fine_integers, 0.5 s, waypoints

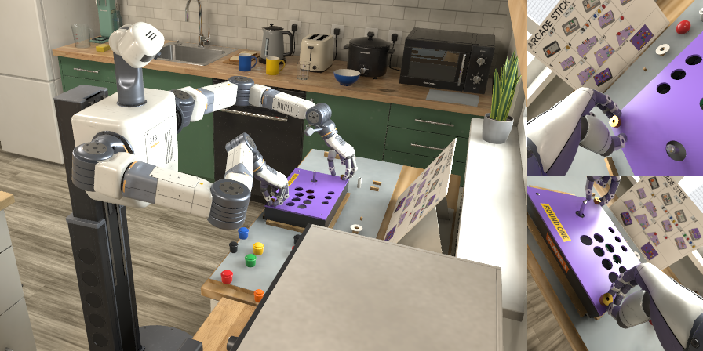R 414 182 90, 0 0 -100, 92 39 0, 3, tips 15 36 123, 23 58 124, 6 50 120, -10 43 56, -22 42 51. L 576 441 96, 1 1 -100, -96 27 -1, 32, tips 15 -25 124, 23 -70 126, 6 -75 126, -10 -40 66, -21 -39 60. Camera 796 -1180 897, -26 85 -45, 95 31 2
41386,18200,8985,17305,26150,-27,294,1488,3644,12252,2274,5830,12425,604,5045,12043,-978,4345,5558,-2211,4213,5072,57614,44067,9593,-18937,24938,0,3218,1526,-2515,12421,2349,-6993,12584,595,-7474,12640,-988,-4025,6581,-2126,-3890,5989

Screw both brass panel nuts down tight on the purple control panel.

41078,18870,9059,17165,26313,57,80,1805,5985,11308,2150,4650,11958,554,4848,11991,-987,4368,5545,-2179,4214,5070,60357,43332,9274,-18943,25050,33,2804,1507,-2526,12419,2345,-6978,12556,629,-6907,12507,-994,-4015,6580,-2099,-3888,5986
